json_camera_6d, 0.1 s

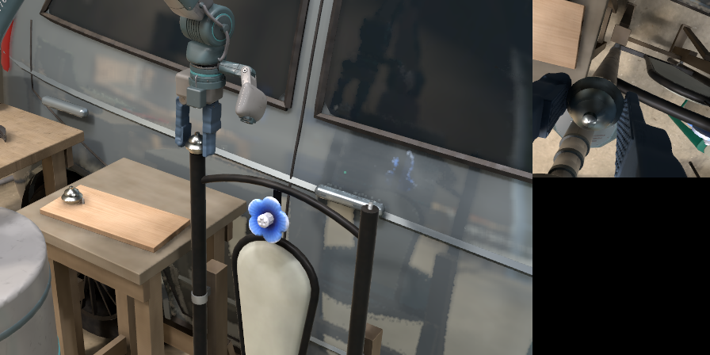R -116 -57 1470, -4 89 45, 86 26 -44, 46. Base. Camera 1623, 3 -89 -46
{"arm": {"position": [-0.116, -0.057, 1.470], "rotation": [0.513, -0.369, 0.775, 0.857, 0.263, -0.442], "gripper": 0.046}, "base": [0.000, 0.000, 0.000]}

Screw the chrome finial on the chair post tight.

{"arm": {"position": [-0.116, -0.058, 1.471], "rotation": [0.513, -0.368, 0.776, 0.857, 0.264, -0.442], "gripper": 0.058}, "base": [0.000, 0.000, 0.000]}
